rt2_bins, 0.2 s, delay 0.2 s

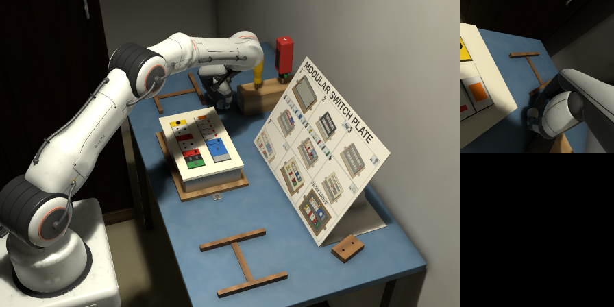R 611 536 37, 18 10 -98, -45 89 0, 10, tips 21 43 177, 22 87 178, 10 62 93, -14 59 83, -31 58 76. Base. Camera 189 -878 1155, 23 70 -67, 95 -31 -1

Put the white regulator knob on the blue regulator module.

0 128 128 137 128 128 128 255 128 128 128 128 128 128 128 128 128 128 128 128 128 128 128 128 128 128
